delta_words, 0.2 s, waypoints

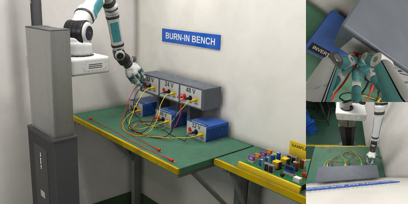R -62 531 2515, 53 76 39, 37 20 -91, 10, tips 0 -12 146, 10 -3 145, 5 10 145, -11 13 147, -17 -4 147. Base. Camera 752, 0 25 97, 100 -1 0

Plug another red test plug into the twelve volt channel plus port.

R left 2 down 5 tipaway 1 tipright 1 open 15t500490501i509496501m507507501r499504499l496497499 B500500500
